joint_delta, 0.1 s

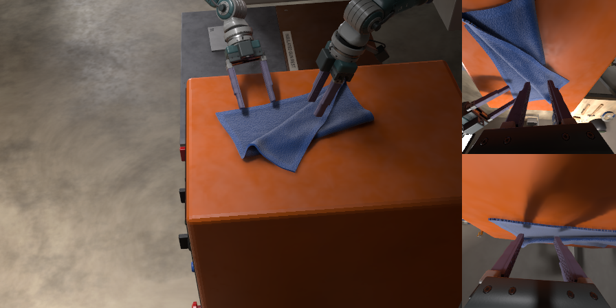R joints 60 -1 -94 76 26 -32 44, 381 197 1254, 43 69 -58, -85 53 0, 64. L joints 53 80 -54 96 93 -72 -22, 359 349 1315, 26 -23 -94, 57 82 -4, 36. Torso joints 939. Camera 1143 866 2166, -48 -48 -73, -67 74 -5

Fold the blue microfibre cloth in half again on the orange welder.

R500499499498502502499500 L516431500356505562421500
